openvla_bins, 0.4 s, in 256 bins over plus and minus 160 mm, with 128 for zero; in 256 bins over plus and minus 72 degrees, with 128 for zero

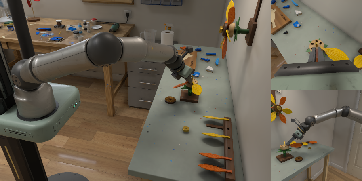R 255 -54 1111, 54 43 73, 58 43 -69, 7. Camera 658, -1 -85 -53

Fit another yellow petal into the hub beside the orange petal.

128 127 126 128 128 128 45
